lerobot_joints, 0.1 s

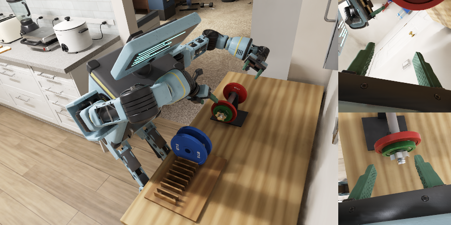R joints 151 -2 -99 117 -102 42 -154, 323 195 200, 17 61 -78, 92 18 35, 66. L joints 121 99 -105 82 0 95 -75, 369 498 212, 20 -98 -1, 84 18 -52, 66. Torso joints 330. Base. Camera 875 -553 884, -59 52 -62, 73 67 -13
{"right_j1.pos": 151.4, "right_j2.pos": -1.8, "right_j3.pos": -99.2, "right_j4.pos": 116.7, "right_j5.pos": -102.3, "right_j6.pos": 42.0, "right_j7.pos": -154.4, "right_grip.pos": 60, "left_j1.pos": 121.2, "left_j2.pos": 98.9, "left_j3.pos": -104.8, "left_j4.pos": 82.0, "left_j5.pos": 0.4, "left_j6.pos": 95.5, "left_j7.pos": -74.6, "left_grip.pos": 60, "t1.pos": 330.2, "forward.pos": 0.0, "left.pos": 0.0, "turn_left.pos": 0.0}

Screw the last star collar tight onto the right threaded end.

{"done": true}
